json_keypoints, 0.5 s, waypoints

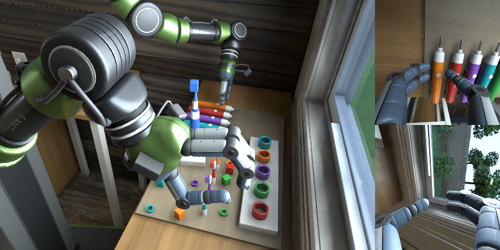R 501 -298 342, 89 -15 -42, 43 -3 90, 29, tips 0 -24 129, 12 23 131, -12 23 131. L 537 389 60, -3 -8 -100, -22 -97 9, 29, tips 0 24 145, 12 -22 146, -12 -22 146. Base. Camera 446 -545 623, -4 80 -60, 100 5 1
{"right": {"points": [394.2, -279.6, 392.5, 490.8, -297.2, 319.2, 511.8, -298.7, 363.9], "thumb": [0.0, -23.7, 129.4], "index": [11.5, 22.9, 130.8], "middle": [-11.5, 22.9, 130.8]}, "left": {"points": [541.1, 398.7, 179.5, 531.6, 365.0, 62.2, 542.4, 412.5, 57.9], "thumb": [0.0, 23.7, 145.1], "index": [11.5, -22.4, 146.4], "middle": [-11.5, -22.4, 146.4]}, "base": [0.0, 0.0, 0.000]}

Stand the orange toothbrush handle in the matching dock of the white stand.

{"right": {"points": [394.4, -279.6, 392.4, 490.9, -297.2, 319.0, 512.0, -298.7, 363.9], "thumb": [0.0, -23.6, 129.6], "index": [11.5, 22.7, 131.1], "middle": [-11.5, 22.7, 131.1]}, "left": {"points": [541.0, 395.1, 147.5, 531.1, 361.0, 30.2, 542.1, 409.1, 25.7], "thumb": [0.0, 23.9, 145.2], "index": [11.5, -22.7, 146.5], "middle": [-11.5, -22.7, 146.5]}, "base": [0.1, 0.0, 0.000]}
